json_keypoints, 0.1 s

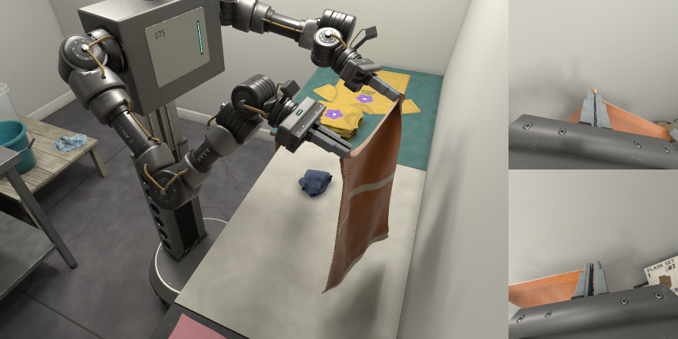R 716 -128 1356, 96 8 -28, 6 -99 -9, 5. L 716 118 1356, 95 -13 -27, -4 -95 31, 2. Base. Camera 913 -632 1772, -48 57 -67, 79 62 -3
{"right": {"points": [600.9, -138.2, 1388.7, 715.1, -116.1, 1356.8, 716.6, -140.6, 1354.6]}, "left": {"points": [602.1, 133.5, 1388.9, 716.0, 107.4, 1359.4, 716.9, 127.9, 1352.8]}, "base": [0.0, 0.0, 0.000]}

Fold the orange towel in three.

{"right": {"points": [601.0, -138.2, 1388.8, 715.3, -116.9, 1356.8, 716.6, -140.1, 1354.8]}, "left": {"points": [601.8, 133.8, 1389.0, 715.7, 108.3, 1359.4, 716.6, 127.3, 1353.3]}, "base": [-0.1, 0.0, 0.000]}
